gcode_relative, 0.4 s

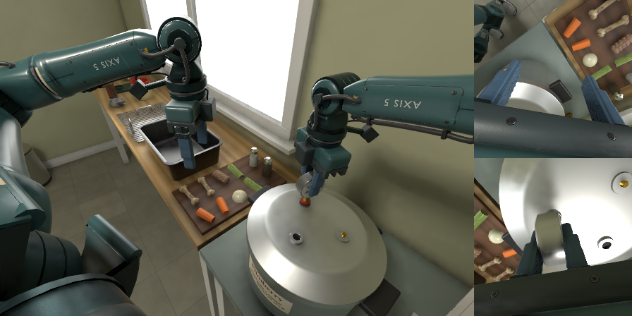R 474 112 1075, 0 0 -100, -62 -78 0, 24. L 360 333 1149, 1 0 -100, 90 43 1, 78. Base. Head 35 38. Camera 100 49 1419, 65 45 -61, 57 -82 0

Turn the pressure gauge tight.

T1 G91 G1 X0.0 Y0.3 Z-0.1 A-0.1 B-0.2 C-1.4 S15.8
